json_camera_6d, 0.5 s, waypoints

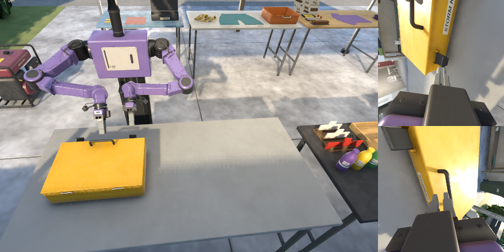R -473 31 1141, 5 99 10, 10 10 -99, 15. L -339 -13 1236, 6 100 -1, -10 2 100, 0. Base. Camera 999, 3 -71 -70
{"right": {"position": [-0.473, 0.031, 1.141], "rotation": [0.994, -0.059, 0.092, 0.098, 0.100, -0.990], "gripper": 0.015}, "left": {"position": [-0.339, -0.013, 1.236], "rotation": [-0.994, 0.056, -0.099, -0.098, 0.016, 0.995], "gripper": 0.000}, "base": [0.000, 0.000, 0.000]}

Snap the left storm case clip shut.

{"right": {"position": [-0.442, 0.050, 1.095], "rotation": [0.993, -0.088, 0.079, 0.108, 0.394, -0.913], "gripper": 0.000}, "left": {"position": [-0.339, 0.021, 1.268], "rotation": [-0.994, 0.050, -0.096, -0.093, 0.070, 0.993], "gripper": 0.000}, "base": [0.000, 0.000, 0.000]}
